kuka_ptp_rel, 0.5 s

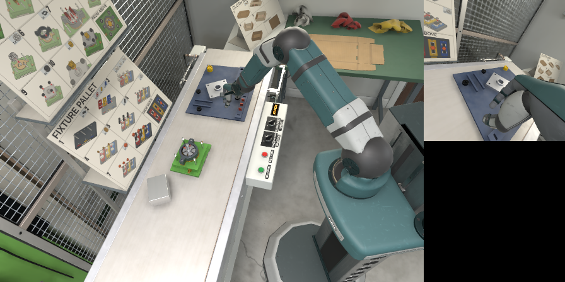R joints 66 55 93 -8 24, 348 -583 134, 26 2 -96, 8 -100 0, 7, tips 15 31 124, 15 62 125, 6 44 74. Torso joints 866. Base. Camera 425 347 1077, 1 -61 -79, -98 13 -12

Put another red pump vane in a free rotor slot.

PTP_REL {A1 7.78, A2 6.72, A3 -4.27, A4 -6.68, A5 13.34}
GRIP(7.2)
